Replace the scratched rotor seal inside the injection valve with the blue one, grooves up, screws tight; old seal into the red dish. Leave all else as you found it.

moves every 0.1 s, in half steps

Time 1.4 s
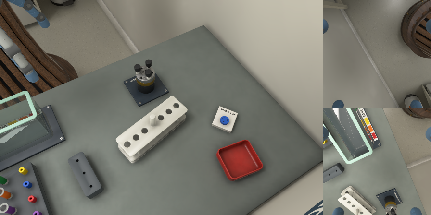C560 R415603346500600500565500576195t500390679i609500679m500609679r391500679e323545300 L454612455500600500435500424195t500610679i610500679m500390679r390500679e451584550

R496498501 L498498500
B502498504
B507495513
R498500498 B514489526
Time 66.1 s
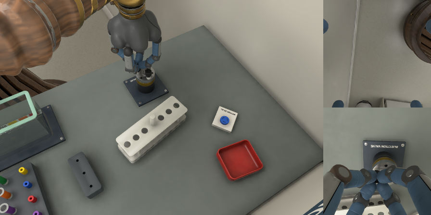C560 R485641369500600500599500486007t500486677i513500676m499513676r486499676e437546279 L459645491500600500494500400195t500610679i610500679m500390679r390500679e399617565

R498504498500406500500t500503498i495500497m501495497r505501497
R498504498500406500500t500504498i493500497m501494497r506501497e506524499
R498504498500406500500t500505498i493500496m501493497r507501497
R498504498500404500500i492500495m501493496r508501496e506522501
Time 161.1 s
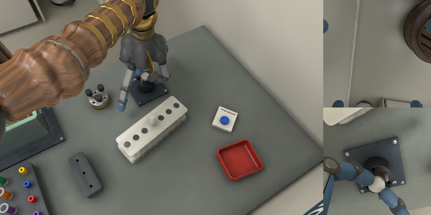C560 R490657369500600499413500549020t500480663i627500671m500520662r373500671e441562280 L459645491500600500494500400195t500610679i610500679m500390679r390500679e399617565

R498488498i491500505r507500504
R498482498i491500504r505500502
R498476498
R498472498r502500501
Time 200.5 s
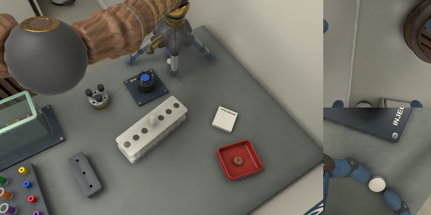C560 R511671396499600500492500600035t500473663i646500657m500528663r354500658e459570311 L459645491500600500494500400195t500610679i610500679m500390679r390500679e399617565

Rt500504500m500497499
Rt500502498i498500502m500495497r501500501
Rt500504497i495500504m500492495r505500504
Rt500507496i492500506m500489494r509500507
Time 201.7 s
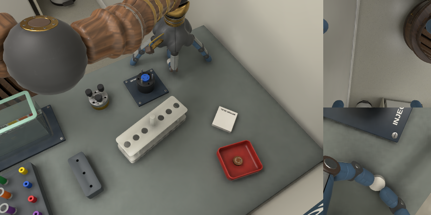C560 R511671396500600500492500600019t500480662i631500668m500519662r367500668e459570311 L459645491500600500494500400195t500610679i610500679m500390679r390500679e399617565

R498494498
R498488498i493500504r508500505
R498484498i494500504r508500505
R498476498i495500503r506500503e501484506
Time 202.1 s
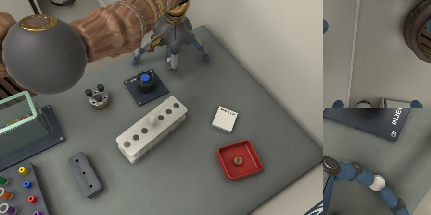C560 R511669396500600500492500600019t500480662i624500672m500519662r375500673e458569311 L459645491500600500494499400195t500610679i610500679m500390679r390500679e399617565

R497470496i495500503r504500502
R498474498i494500503r503500501
R498486498i494500503r504500501
hold
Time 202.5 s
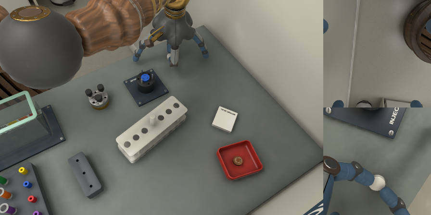C560 R511664396500600500492500600019t500480662i618500676m500519662r380500675e458565311 L459645491500600500494500400195t500610679i610500679m500390679r390500679e399617565

Rr504500502
hold
R498488498
R498470498
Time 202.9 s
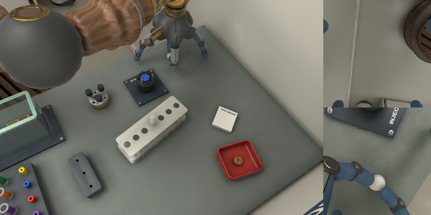C560 R511663396499600500492500600019t500480662i615500677m500519662r384500677e458565311 L459645491500600500494500400195t500610679i610500679m500390679r390500679e399617565

R495448493500496500500
R489428486500486500500e489462484
R474428468500468500500e482458469
R458440447500446500500e472466446
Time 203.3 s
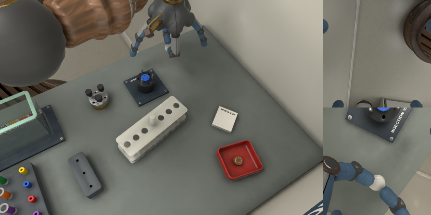C560 R507649391500600499475501597019t500480662i615500677m500519662r384500677e455557306 L459645491500600499494499400195t500610679i610500679m500390679r390500679e399617565

R445462431500432502500e463482427
R442482425500426502500e460494426
R444498427500426502500e458504426
R447506432500430500500e460508434
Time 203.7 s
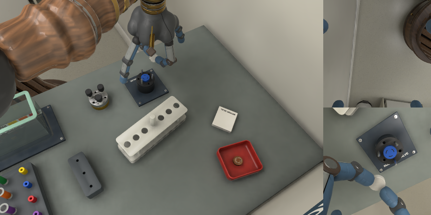C560 R495645376500600500427500569019t500480662i615500677m500519662r384500677e446554289 L459645491500600499494499400195t500610679i610500679m500390679r390500679e399617565

R458516445498444500500e468514449
R471524465498466502500e482520469
R485530482500482502500e496518491
R495532493e504520501
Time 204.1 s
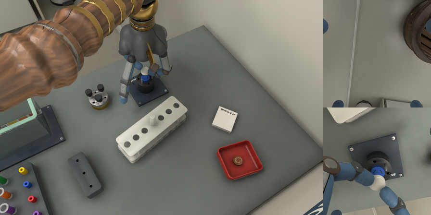C560 R490651369500600500413500549019t500480662i615500677m500519662r384500677e440557280 L459645491500600499494499400195t500610679i610500679m500390679r390500679e399617565

R497522496
R498510498
hold
hold
hold
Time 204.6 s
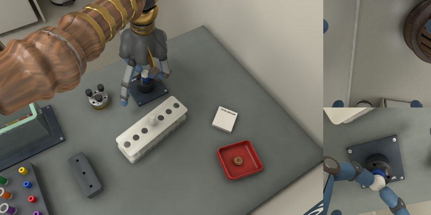C560 R490653369500600500413500549019t500480662i615500677m500519662r384500677e441558280 L459645491500600500494500400195t500610679i610500679m500390679r390500679e399617565

R498506498
R498512498
R496512499
R496510499
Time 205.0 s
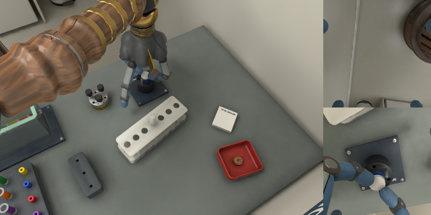C560 R490656369500600500413500549019t500480662i615500677m500519662r384500677e441560280 L459645491500600500494500400195t500610679i610500679m500390679r390500679e399617565

R498508498
R498504500m499491493
hold
hold
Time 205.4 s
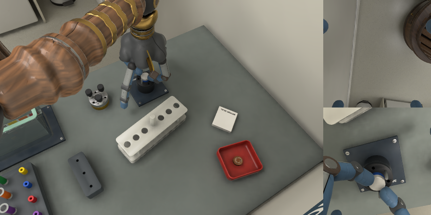C560 R490657369500600500413500550019t500480662i615500677m500519662r384500677e441561280 L459645491500600500494500400195t500610679i610500679m500390679r390500679e399617565

Rt500504497m499493495
Rt500501499m500498498
Rt500499500m500501500
Rm500502500
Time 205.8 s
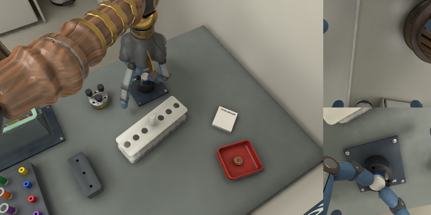C560 R490657369500600500413500550020t500480662i615500677m501519662r384500677e441561280 L459645491500600500494500400195t500610679i610500679m500390679r390500679e399617565

Rt500498500m500503500
Rt500497500m500503500
Rt500494500m500504500
Rt500494500
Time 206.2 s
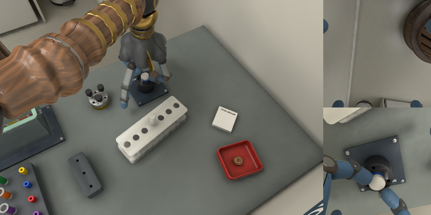C560 R490657369500600500413500550028t500475662i615500677m501523662r384500677e441561280 L459645491500600500494500400195t500610679i610500679m500390679r390500679e399617565

hold
R498500498
Rt500501501i511500494m500501501r489500494
R498494498i520500489m500502501r483500491
R498486498i520500488r477500485
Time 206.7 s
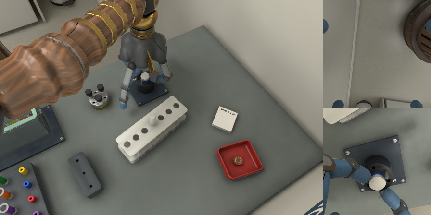C560 R490657369500600500413500549032t500473663i624500672m501525662r376500673e441561280 L459645491500600500494500400195t500610679i610500679m500390679r390500679e399617565

R498482498i515500491r484500489
R498478498i511500492r488500491
R498470498i509500493r492500494e498480502
R497462496r495500496
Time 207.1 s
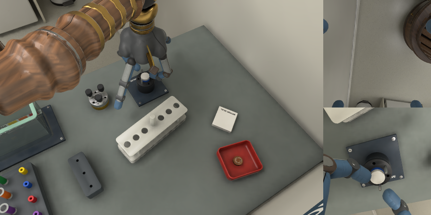C560 R490652369500600500413500550032t500474663i642500661m501526663r357500660e440558280 L459645491500600500494500400195t500610679i610500679m500390679r390500679e399617565

R498460498i504500497
R498464498r499500499
R498480498i501500499
Rr499500499
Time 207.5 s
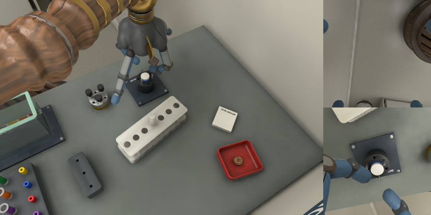C560 R490645369500600500413500549032t500474663i645500659m501526663r355500658e439554280 L459645491500600500494500400195t500610679i610500679m500390679r390500679e399617565

hold
Ri503500497
R498498498i503500497
Rt500490507i498500501m499510507r505500504
Rt500465517i487500509m499536518r516500512
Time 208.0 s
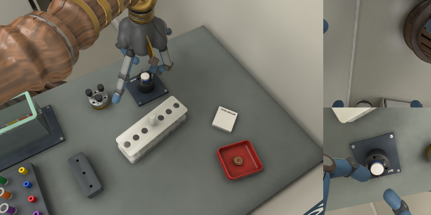C560 R490645369500600500413500549043t500468667i640500663m500531667r357500660e439554280 L459645491500600500494500400195t500610679i610500679m500390679r390500679e399617565

Rt500438518i475500515m500561518r528500517
Rt500434509i476500513m500565510r530500517
Rt500454500i480500508m500552499r522500511
Rt500475496i490500503r511500505
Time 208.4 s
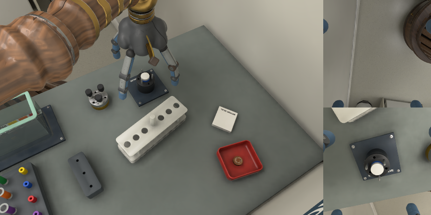C560 R490645369500600500413500549186t500397681i612500678m500603681r388500678e439554280 L459645491500600500494500400195t500610679i610500679m500390679r390500679e399617565

hold
hold
Rt500504499i498500499m500500498r502500499
Rt500521506i483500505m500483505r517500505
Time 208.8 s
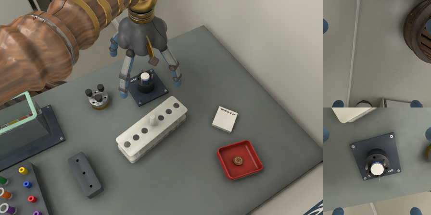C560 R490645369500600500413500549194t500394679i608500679m500608679r392500679e439554280 L459645491500600500494500400195t500610679i610500679m500390679r390500679e399617565

Rt500532508i479500506m500479506r521500506
Rt500533506i479500505m500479505r521500505
Rt500526502i479500503m500479503r521500503
Rt500516500i479500502m500479502r521500502
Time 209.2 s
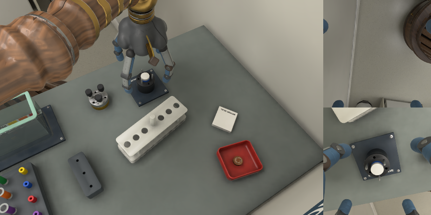C560 R490645369500600500413500549130t500432686i582500685m500582685r418500685e439554280 L459645491500600500494500400195t500610679i610500679m500390679r390500679e399617565

Rt500513499i479500501m500479501r521500501
Rt500511498i481500500m500482500r519500500
Rt500511497i486500499m500487499r514500499
Rt500511495i490500498m500491498r510500498
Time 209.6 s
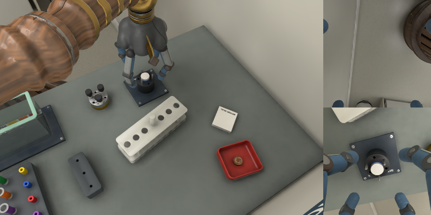C560 R490645369500600500413500549095t500446684i560500685m500561685r439500685e439554280 L459645491500600500494500400195t500610679i610500679m500390679r390500679e399617565

Rt500511495i493500498m500493498r507500498
Rt500507496i494500498m500494498r506500498
R496498499t500504498i487500495m500486495r514500495
R482498493t500499499i491500495m500490495r509500495
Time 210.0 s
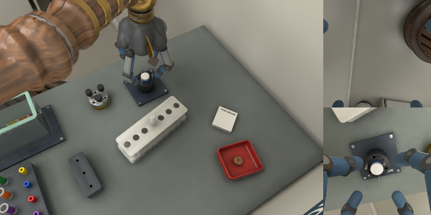C560 R489645369500600500413500549074t500456679i549500681m500550681r451500681e439554280 L459645491500600500494500400195t500610679i610500679m500390679r390500679e399617565

R467498486r506500497
R449498477e478490478
R434500471500502500500e468486467
R421500467e460490460
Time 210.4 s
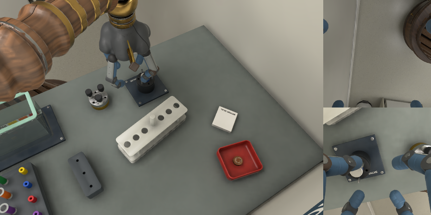C560 R477645364501600500414501550072t500454679i546500678m500546679r454500679e434552274 L459645491500600499494499400195t500610679i610500679m500390679r390500679e399617565

R414498465e456492459
R419498466e454492458
R425500469500502502500e459494467
R441502476
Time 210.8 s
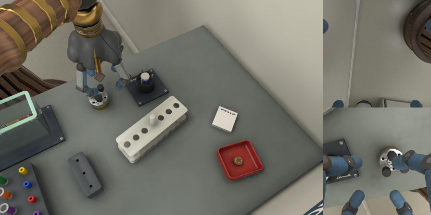C560 R461645357501600500414501551072t500454679i546500678m500546679r454500679e423549265 L459644491500600499494499400195t500610679i610500679m500390679r390500679e399617565

R456502481
R469504487
R478506492
R487504496
